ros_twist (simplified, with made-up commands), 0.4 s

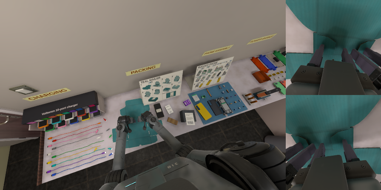R 320 -45 875, 4 21 -98, -17 -96 -21, 55. L 338 53 875, -4 -21 -98, -17 -96 21, 56. Base. Head -20 69. Camera 213 -19 1848, 34 -12 -93, -34 -94 0

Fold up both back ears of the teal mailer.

right_twist: {linear: {x: -0.019, y: -0.065, z: 0.124}, angular: {x: -0.12, y: 0.02, z: 0.00}}
right_gripper: {position: 0.056}
left_twist: {linear: {x: 0.006, y: 0.066, z: 0.124}, angular: {x: 0.12, y: -0.02, z: 0.00}}
left_gripper: {position: 0.056}
cmd_vel: {linear: {x: 0.000, y: 0.000}, angular: {z: 0.000}}
head: {pan: 0.00, tilt: 0.00}
